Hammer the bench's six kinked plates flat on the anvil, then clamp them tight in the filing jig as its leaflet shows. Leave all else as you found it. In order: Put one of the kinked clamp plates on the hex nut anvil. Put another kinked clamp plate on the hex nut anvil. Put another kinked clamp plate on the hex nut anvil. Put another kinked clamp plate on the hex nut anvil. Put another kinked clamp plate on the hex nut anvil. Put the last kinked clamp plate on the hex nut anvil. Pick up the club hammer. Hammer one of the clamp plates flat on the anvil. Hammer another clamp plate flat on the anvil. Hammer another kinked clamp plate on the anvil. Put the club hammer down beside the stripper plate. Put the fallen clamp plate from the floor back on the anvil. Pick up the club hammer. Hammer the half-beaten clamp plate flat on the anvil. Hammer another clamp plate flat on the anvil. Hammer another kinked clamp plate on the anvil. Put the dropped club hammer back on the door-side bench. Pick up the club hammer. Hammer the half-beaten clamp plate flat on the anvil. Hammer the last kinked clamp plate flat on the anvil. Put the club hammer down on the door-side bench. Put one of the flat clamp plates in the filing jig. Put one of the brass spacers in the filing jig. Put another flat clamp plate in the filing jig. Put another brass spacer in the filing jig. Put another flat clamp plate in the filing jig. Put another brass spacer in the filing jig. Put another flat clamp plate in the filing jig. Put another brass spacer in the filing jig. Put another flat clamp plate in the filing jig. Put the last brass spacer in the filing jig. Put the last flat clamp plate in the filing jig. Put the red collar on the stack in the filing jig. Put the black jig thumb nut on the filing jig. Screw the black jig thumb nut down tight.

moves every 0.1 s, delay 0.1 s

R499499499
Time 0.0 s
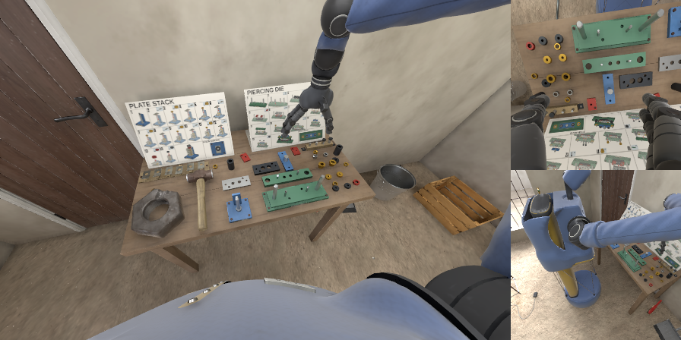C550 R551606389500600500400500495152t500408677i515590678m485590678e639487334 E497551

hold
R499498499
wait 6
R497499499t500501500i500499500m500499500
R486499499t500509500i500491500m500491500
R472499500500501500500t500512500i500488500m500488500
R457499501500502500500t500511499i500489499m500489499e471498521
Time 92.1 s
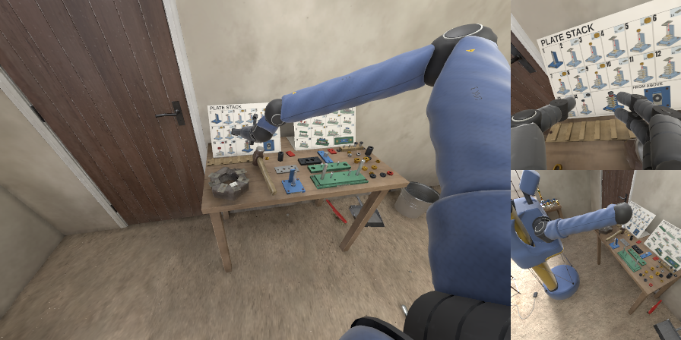C538 R486601453464545582592532523068t500454677i515545678m485545678e619514365 E486538

R495498505507481506500
R493498505507480506500
R493497506506481506500
R493499507505483506500
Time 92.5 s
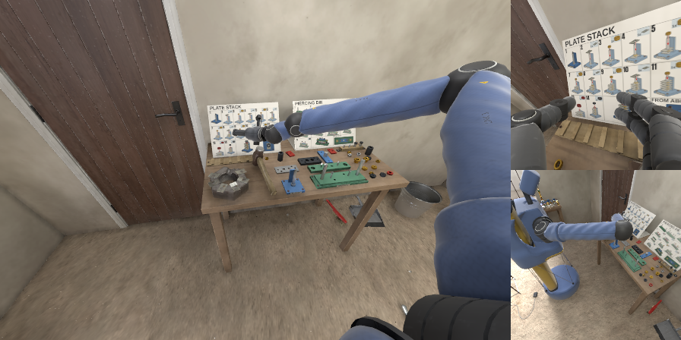C538 R483600456442535573581534548068t500454677i515545678m485545678e631526361 E486538

R494499505504488505500
hold
hold
hold
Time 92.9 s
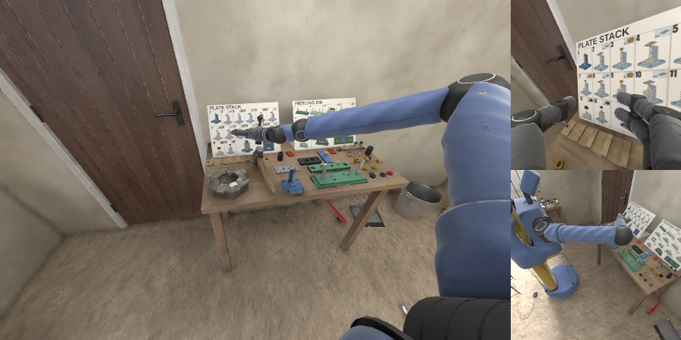C538 R481600457433531568574536557068t500454677i515545678m485545678e633530360 E486538

R500499499500499500500
B499503498
B496510493
B492519486
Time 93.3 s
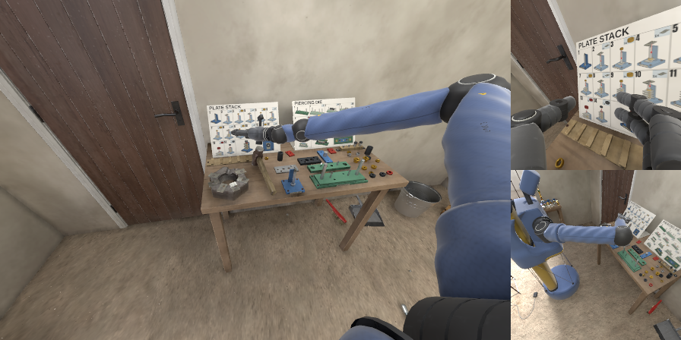C538 R481601457432531567573536558068t500454677i515545678m485545678e633530359 E486538

B488529478
B485538471
B482547465
B479554459
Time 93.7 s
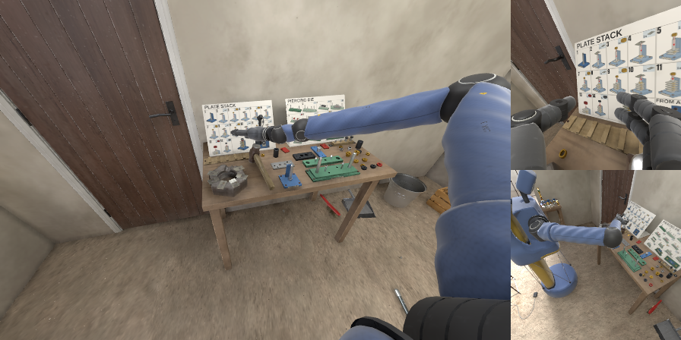C538 R481600457432531567573536558068t500454677i515545678m485545678e633530364 E486538

B477559455
B476563452
B476565451
B475566450
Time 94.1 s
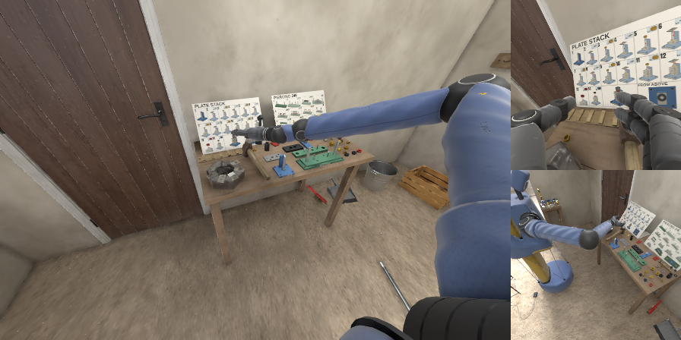C538 R481600457432531567573536558068t500454677i515545678m485545678e634530365 E486538

B475565451
B476563453
B478558456
B480553460
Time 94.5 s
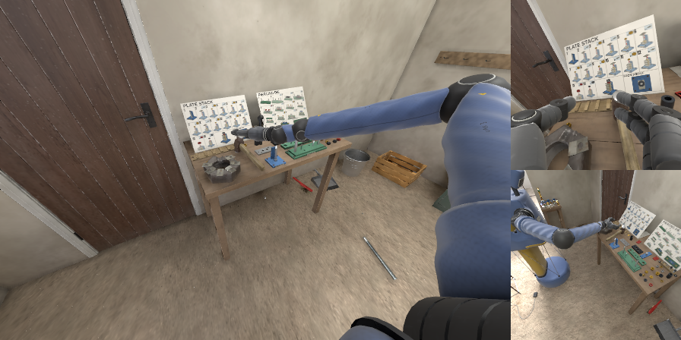C538 R482600457432531567573536558068t500454677i515545678m485545678e634530361 E486538

B482546465
B486536473
B489527479
B493518486
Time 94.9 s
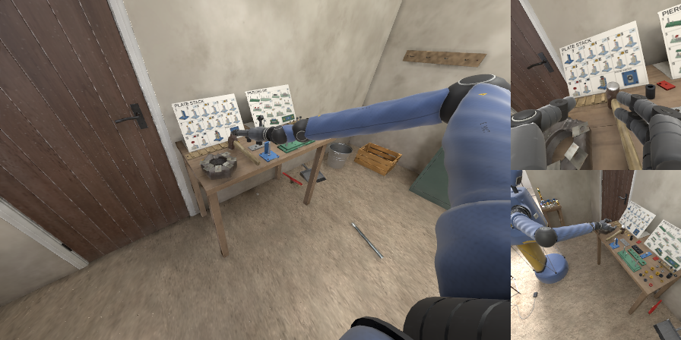C538 R482600458432531567573536558068t500454677i515545678m485545678e634530361 E486538

hold
R499498499
hold
hold
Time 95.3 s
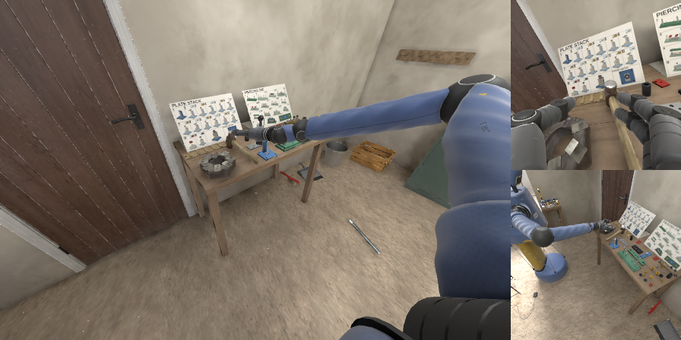C538 R482601457432531567573536558068t500454677i515545678m485545678e633530360 E486538

hold
hold
hold
hold
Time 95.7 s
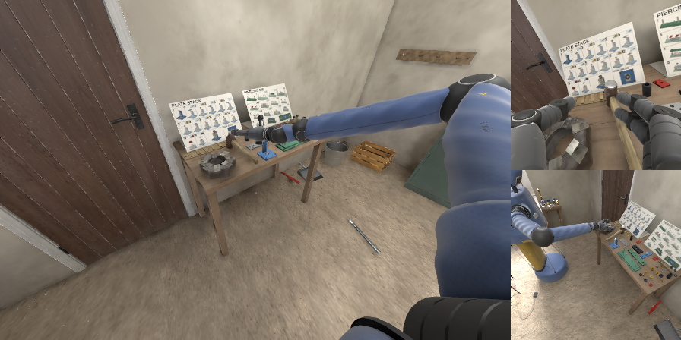C538 R481600457432531567573536558068t500454677i515545678m485545678e634530360 E486538

R497509510t500504500i500496500m500496500
R494521521t500511500i500489500m500489500
R491532530t500507499i500495499m500495499
R491534532t500502500i500498500m500498500e474519519
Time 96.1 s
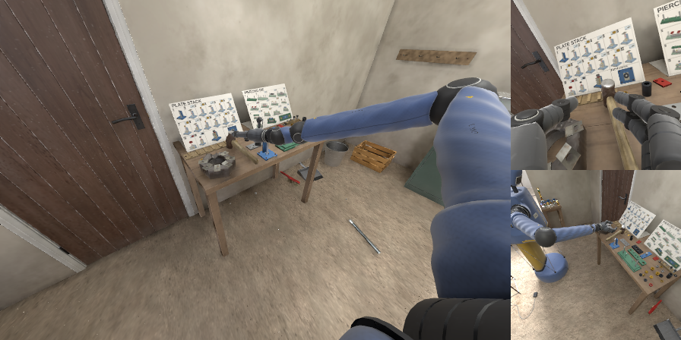C538 R479608465432531567573536558053t500462676i515537678m485537678e628535365 E486538

R494532527t500502500i500499500m500499500
R495529519t500512498i500491499m500490499
R497524509501501500500t500503500i500498500m500497500
R499517503t500505499i500496499m500496499
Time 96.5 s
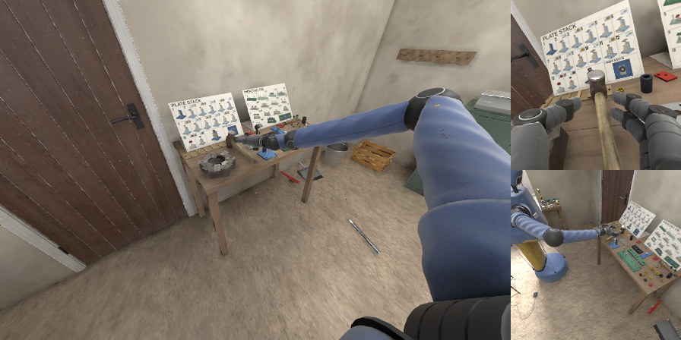C538 R478621474432531567573536558042t500469675i515533677m485532677e621541370 E486538

R500509500t500497501i500500501m500501501
Rt500498501
hold
hold
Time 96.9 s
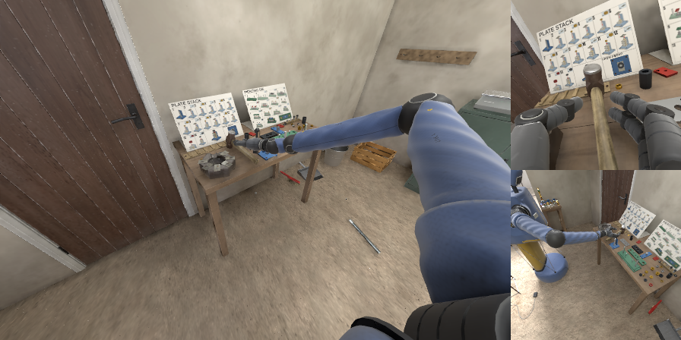C538 R478624474433530568574536557045t500466677i515533678m485534678e620543370 E486538

hold
R500506496t500501500m500499500
R501513492i500499500
R502517491
R502515492
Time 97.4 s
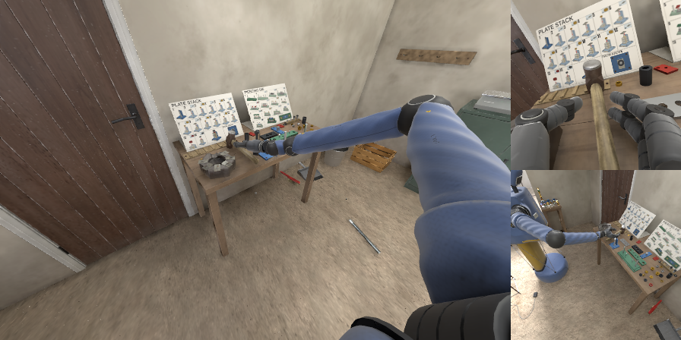C538 R478629472433531567574536557044t500466677i515533678m485533678e621546370 E486538

R501514493e497509502
R501509494
R500503497
R500501498
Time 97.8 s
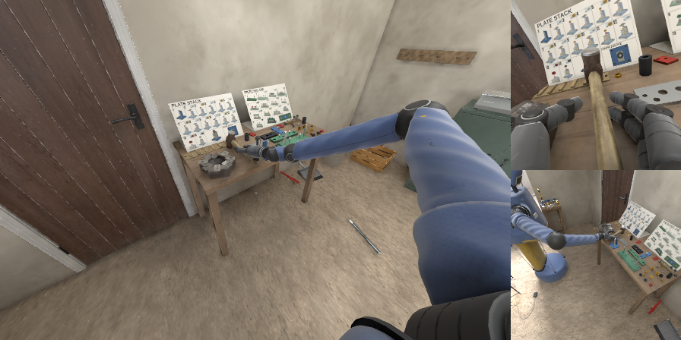C538 R479634470433530568574535557044t500466677i515533678m485533678e620548370 E486538

hold
hold
Rt500505500i500495500m500495500
hold
Rt500505500i500495500m500495500
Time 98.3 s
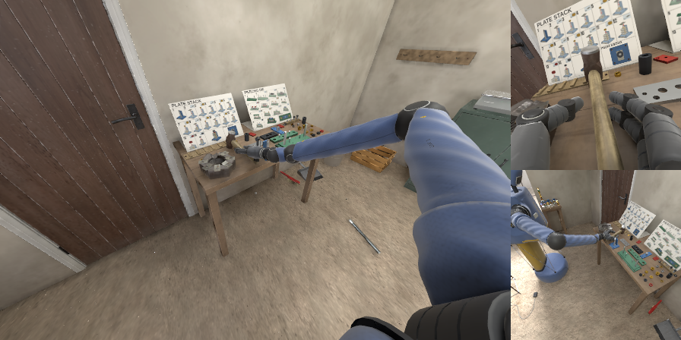C538 R479634470433530568574536557037t500470677i515529678m485530678e620548370 E486538

Rt500505500i500495500m500495500
Rt500505500i500495500m500495500
Rt500505500i500495500m500495500
Rt500505500i500495500m500495500
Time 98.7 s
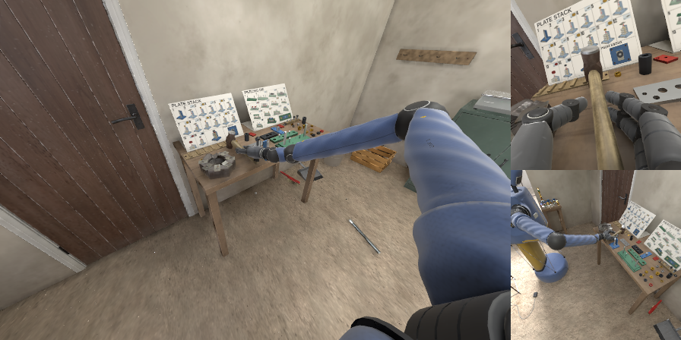C538 R479634470433530568574536557025t500476676i515524678m485523678e620548370 E486538

Rt500505500i500501500m500495500
Rt500505500i500501500m500495500
Rt500505500m500494500
Rt500501500i500499500m500498500
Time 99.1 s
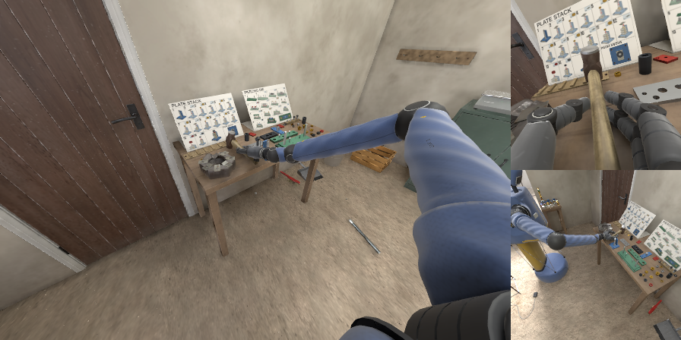C538 R479634470433530568574536557018t500481677i515524678m485520679e620548370 E486538

Rt500502499i500496499m500497498
Rt500504498i500495499m500495498
Rt500505498m500495498
Rt500506498i500495499m500494498
Rt500505498i500496499
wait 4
Rt500509497i500492498m500492497
Rt500515494i500487496m500487495
Rt500518492i500485495m500485494
Rt500519492i500484495
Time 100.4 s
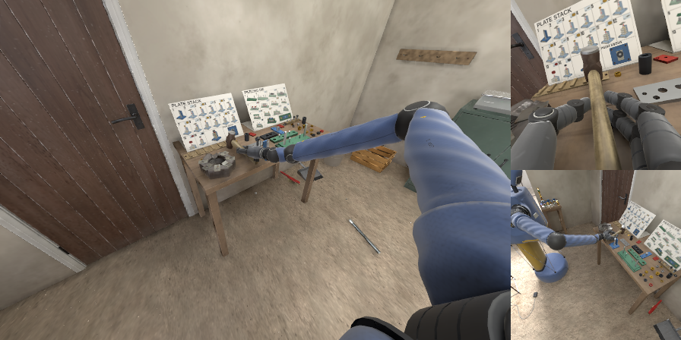C538 R479634470433530568574536557014t500483676i515522678m485517677e620548370 E486538

Rt500521491i500482494m500485494
Rt500518492i500484494m500487495
R499496499t500516493i500485495
R500483499500499500500m500488496
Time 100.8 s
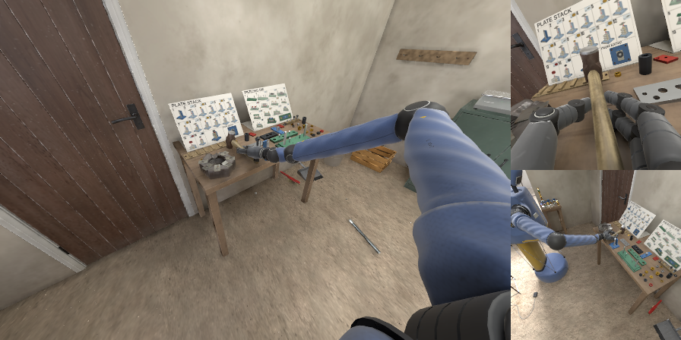C538 R479634470433530568574536557013t500484676i515522678m485516677e620548370 E486538

R500467498500498500500
R500450498500497501500t500517492i500483494m500488495
R499435497501496502500t500519491i500481493m500484493e512471490
R496430490502494504500t500521489i500478491m500480491e514471488
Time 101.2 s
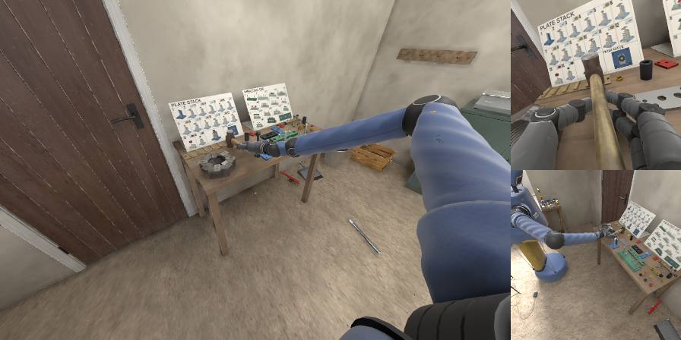C538 R479622469431533565572537559013t500486675i515524679m485518678e625538366 E486538

R494434480502493504500t500522489
R491445468502493504500t500521489i500477491m500480491
R488456460503494505500
R487469456503494505500
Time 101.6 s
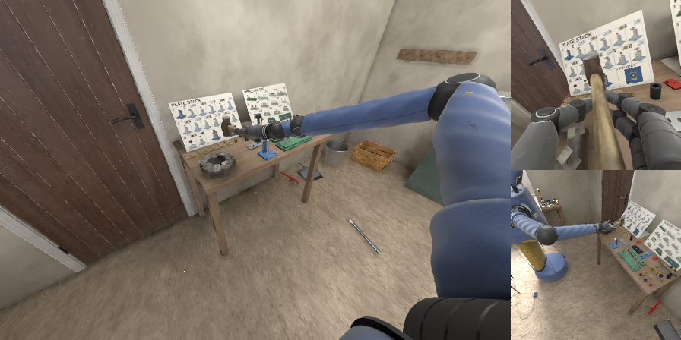C538 R476598457425533557566539565012t500486675i515524679m485518678e631528361 E486538

R488476459e512501492
R489480465503497504500e509501494
R491484472e507505496
R495488485503498504500e505509498
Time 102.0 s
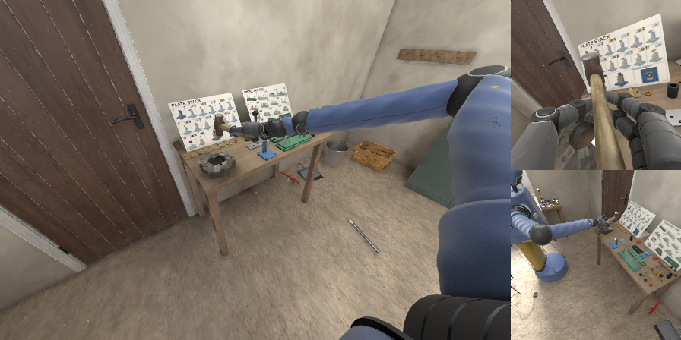C538 R473592444422532554563539567012t500486675i515524679m485518678e635525358 E486538

Re502509500
R499495499
hold
R499495498503500505500
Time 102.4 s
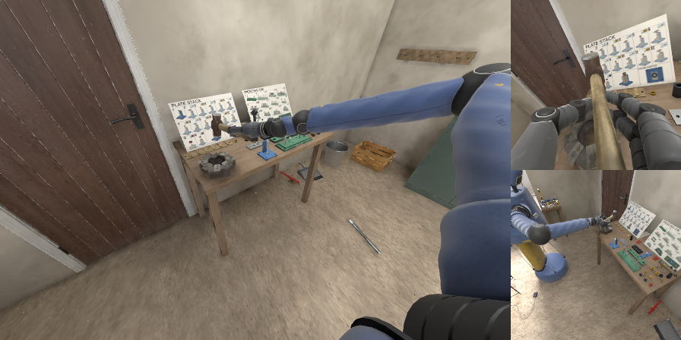C538 R472591442422532553562540568012t500486675i515524679m485518678e635524357 E486538

R499495498504500505500
R499495498505500505500
hold
hold
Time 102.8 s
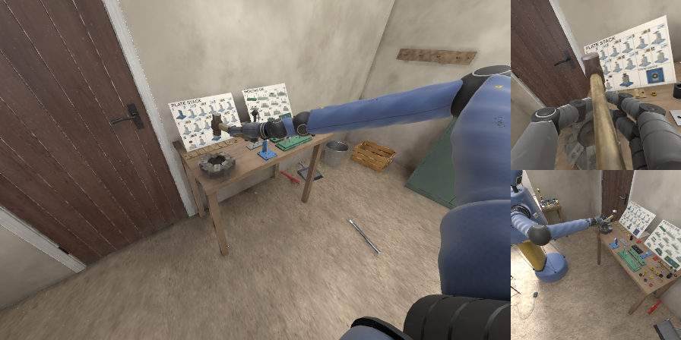C538 R472591442421529554561540568012t500486675i515524679m485518678e635526357 E486538

hold
R499496498503500504500
R499496497506501504500
R500496496510502503500
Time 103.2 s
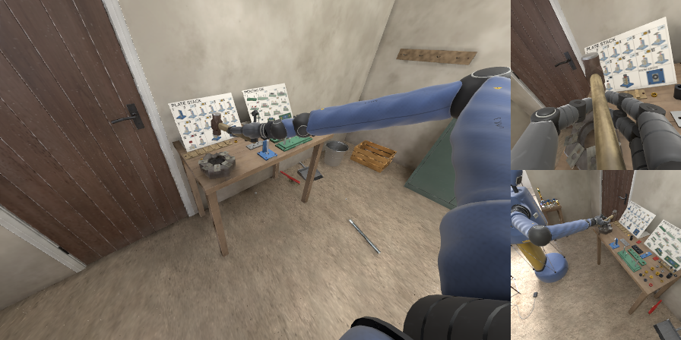C538 R472591442421528555562539568012t500486675i515524679m485518678e636527358 E486538

R508532489506502497500e499510503
R522597479496501489500e496521507
R517579483e500522505
R492464505506500507500e504504498
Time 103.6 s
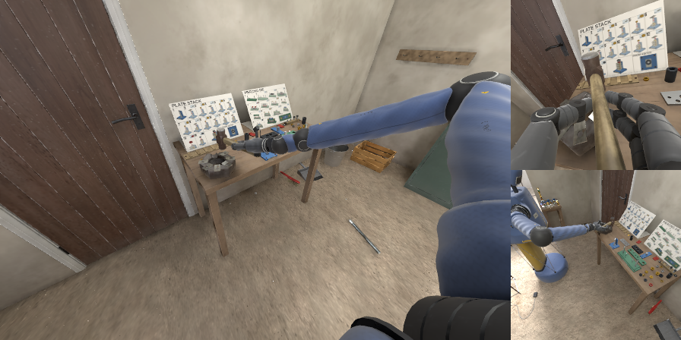C538 R478616437426537555567533567012t500486675i515524678m485518678e635531360 E486538

R478400516512500514500e504488495
R481420509510500511500e502491497
R502512493501500500500e502511501
R523596482492500490500e501528505
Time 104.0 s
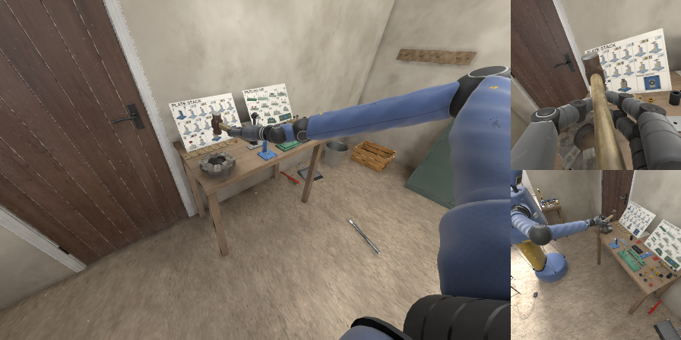C538 R473595441423527558564533569012t500487675i515524678m485518678e635527359 E486538

R519578487e502525504
R492463505505500507500e503501498
R476398515512500514500e504486495
R480416509e503490496
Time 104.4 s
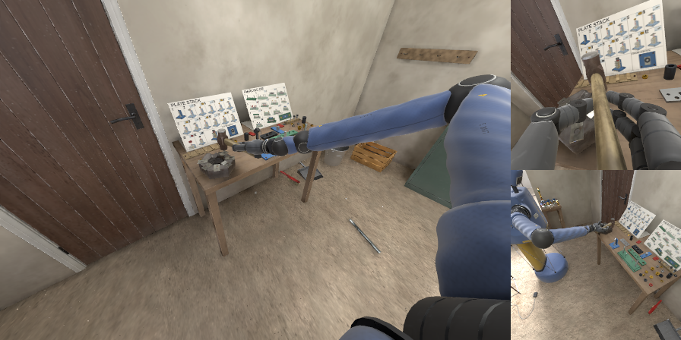C538 R473596440423527558564534569010t500488674i515525679m485516677e634527358 E486538

R503510492501500500500e504511500
R523594482492500490500e503526504
R519575487494500493500e502523504
R491463506506500507500e502503499
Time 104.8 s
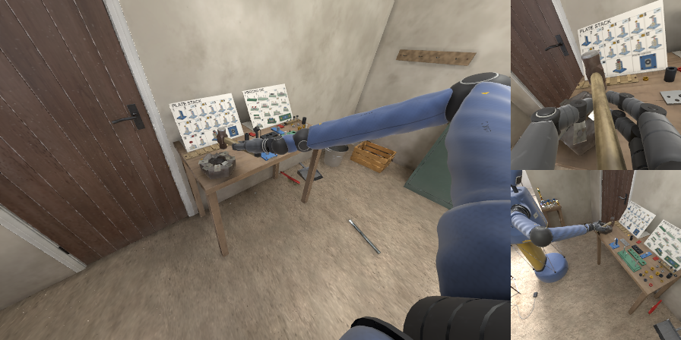C538 R478617437426538556567533567008t500488674i515525679m485512676e635532359 E486538

R476398515512500514500e504486495
R480416509e503490496
R502508492501500500500e503511500
R522595483493500490500
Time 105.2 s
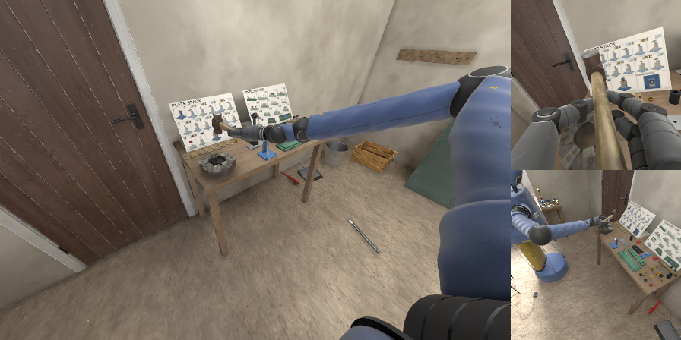C538 R473595440423528558564533569008t500489674i515526679m485513676e635527359 E486538

R518577487
R491460506506500508500e503498498
R475396514512500515500e501479496
R479413509e500486497
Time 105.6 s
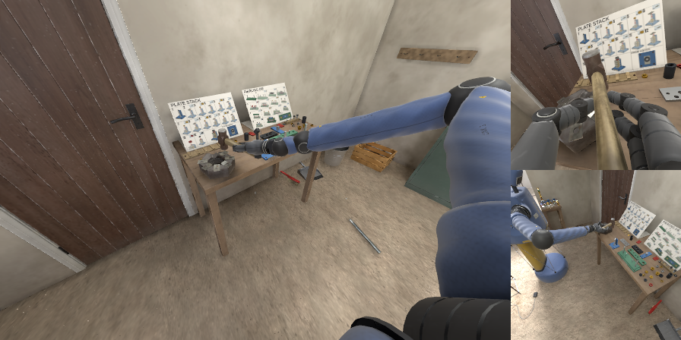C538 R473597440423528558564534569007t500490674i515527679m485511675e634527358 E486538

R494471498e502504499
Re502509500
R500491501504500504500e503507500
R498492499e502508501
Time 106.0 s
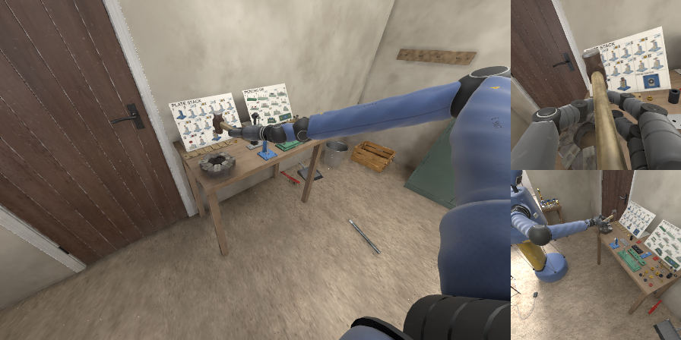C538 R472591441423526558564534569007t500490674i515527679m485511675e635526358 E486538

Re502509501
Re502510501
Re502510501
R499494499501498502500e502506500
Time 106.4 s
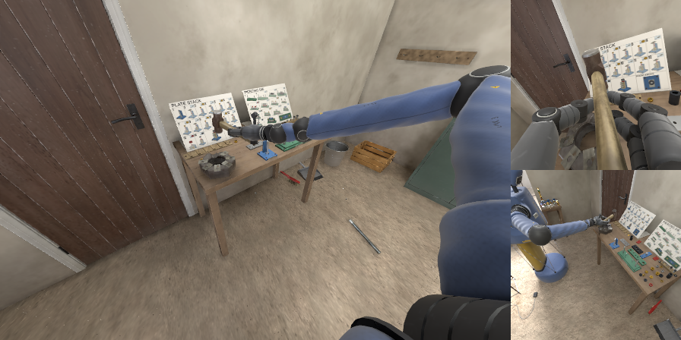C538 R472591441423525558564534569007t500489674i515527679m485511675e635526358 E486538

R498493498497496501500e503500498
R507529491492496496500e501505500
R522595480488497488500e498522506
R519578484493499491500e498523506
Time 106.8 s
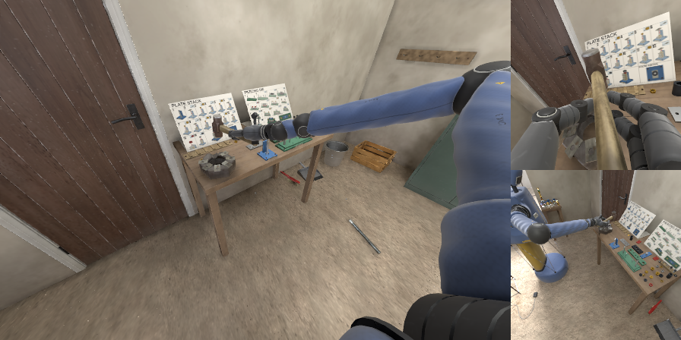C538 R476607438423540550564537568007t500489674i515527679m485511675e634526359 E486538

R493467505506500506500e503503498
R477399516512500514500e504487494
R481419510510500511500e502492496
R503510493501500500500e502512501
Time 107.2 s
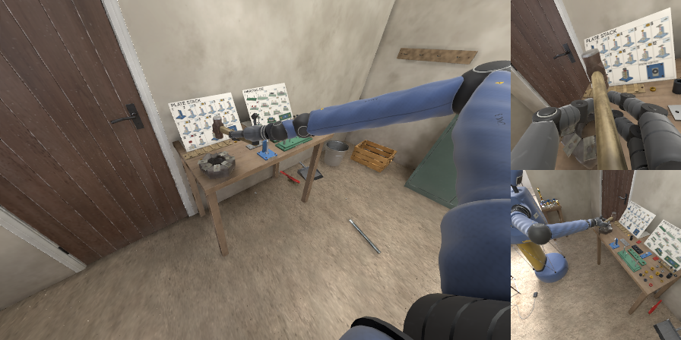C538 R471590440421532552561537570007t500490673i515527679m485511675e634522357 E486538

R524597482492500490500e499527507
R520578486e499524506
R492462506506500507500e505503497
R476398515512500513500e504488494
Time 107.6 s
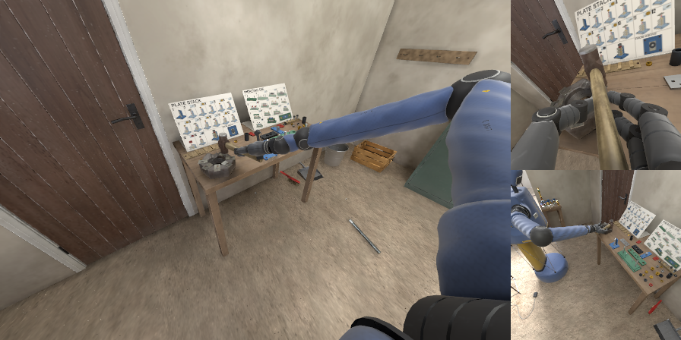C538 R476610437423540550563537568006t500490673i515528679m485511675e634527358 E486538

R480417509510500511500e502490496
R502508493501500500500e501509501
R524594483492500490500e498527507
R520576487494500493500e501525505
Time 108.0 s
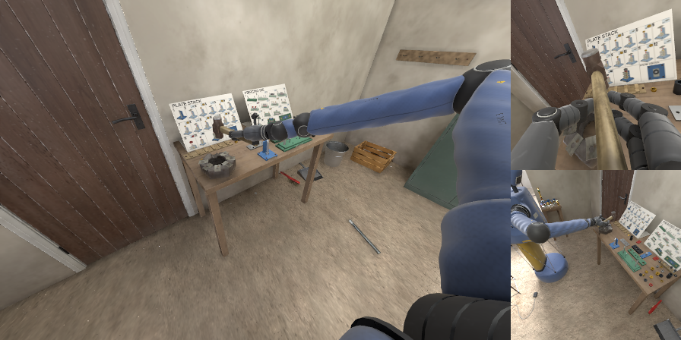C538 R476608438424541550564536568006t500490673i515528679m485510675e634525359 E486538

R492461506506500507500e505503497
R475397515512500513500e502486495
R479415509510500511500e501488496
R501507492501500501500e501509501
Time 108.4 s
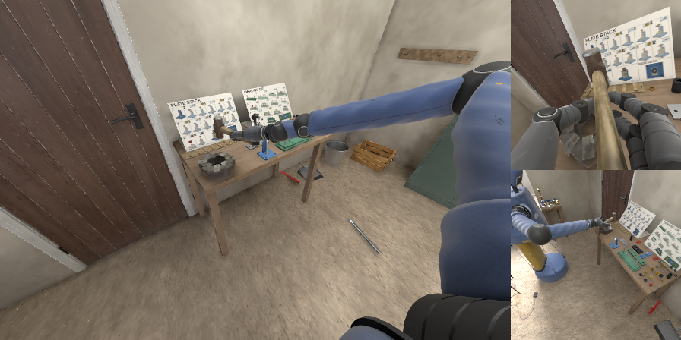C538 R472591440421532552561537570004t500491673i515529679m485507674e635522357 E486538

R523594483492500490500t500517491i500471490m500493497e499528507
R519577487494500492500e500525506
R492462506506500507500e503504498
R476396515512500514500m500492497e503487494
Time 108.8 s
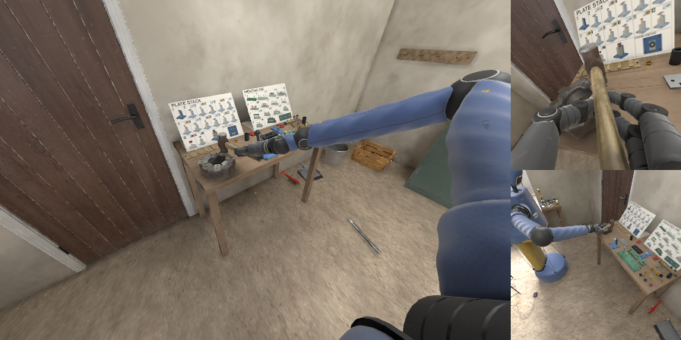C538 R476611437423541550564537568005t500492673i515530680m485508675e634527358 E486538

R479414510511500511500e502490496
R501508492502500500500e502511501
R523594482492500490500e499528507
R519575487494500493500e499525506
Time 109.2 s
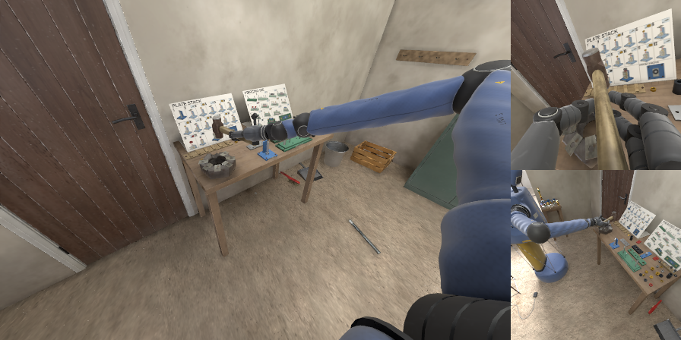C538 R476609438424542550564536568004t500492673i515529680m485508675e634526359 E486538

R491459506506500508500e504500497
R476397515512500514500e503486494
R480416509511500511500e502491496
R501506493502500500500e502510501
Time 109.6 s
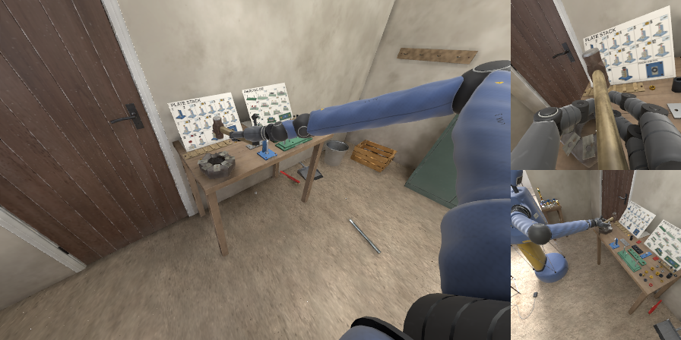C538 R472592440421532552561537570004t500492673i515529680m485508675e635522358 E486538

R523593482492500490500e499529507
R519575487494500493500e499526506
R492462505506500508500e504501497
R475396514512500514500e503485494
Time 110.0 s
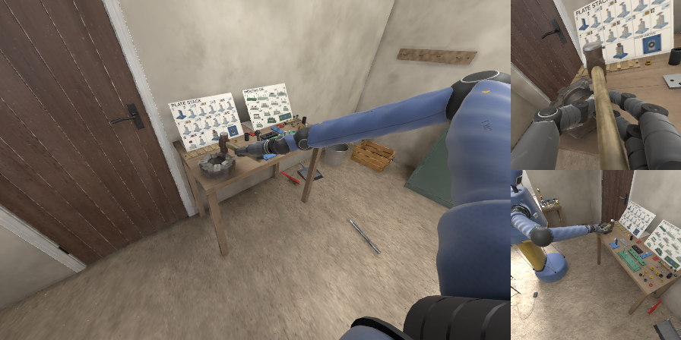C538 R477611437423540550564538567004t500492673i515530680m485508675e634527357 E486538

R479415509e502490496
R501508493502499500500e503512501
R523595483493500490500e500529507
R520576487e498523506
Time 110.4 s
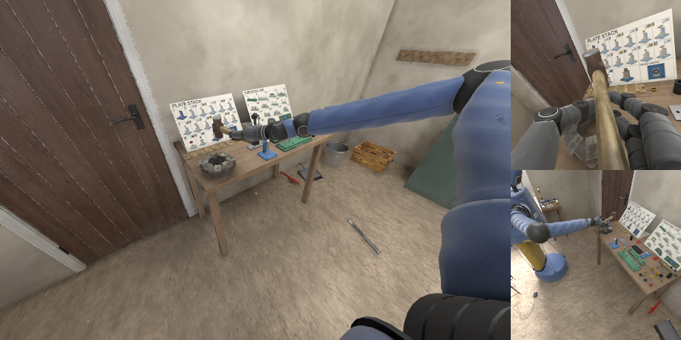C538 R476609438424541550564536568004t500492673i515530680m485508675e634526359 E486538

R492460506506500507500e504501497
R475397514512500514500e504487494
R479415509e502491496
R494473498505499505500e502505499
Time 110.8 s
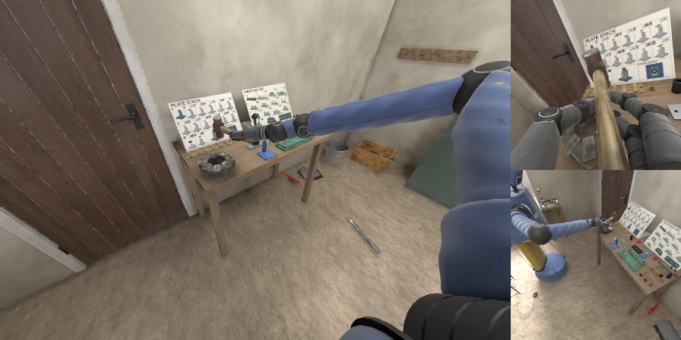C538 R472591440421532553561537570003t500492673i515530680m485507675e635522357 E486538

Re503510500
Re503509500
Re501508501
Re502510501
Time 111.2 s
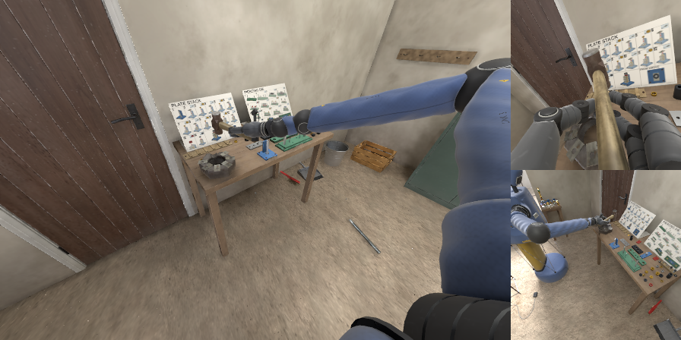C538 R472591441421532552561538570004t500492673i515530680m485507675e634522357 E486538

Re502511501
Re503512501
R500498506503502503500e500511503
R502500519502505503500e496511506
